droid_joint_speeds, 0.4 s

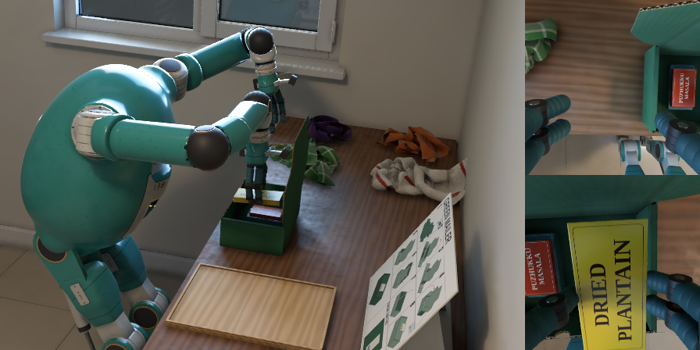R joints 113 51 -73 116 -85 90 -1, 422 -57 961, 9 -2 -100, 1 -100 2, 53, tips 0 -36 145, 12 34 146, -12 34 146. L joints 100 84 -45 132 -77 98 -16, 398 222 1054, 25 -1 -97, -1 -100 1, 72, tips 0 45 146, 12 -43 147, -12 -44 146. Torso joints 426. Base. Camera 771 -1723 1787, -18 89 -41, 97 23 7

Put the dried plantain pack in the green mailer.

[0.04, -0.19, -0.02, -0.15, -0.02, 0.01, 0.05, 0.70, 0.000, 0.000, 0.000, 0.000, 0.000, 0.000, 0.000, 0.000, 0.000, 0.00, 0.00, 0.00, 0.00, 0.00, 0.00, 0.00, 0.43, 0.000, 0.000, 0.000, 0.000, 0.000, 0.000, 0.000, 0.000, 0.000, 0.000, 0.000, 0.000, 0.000]
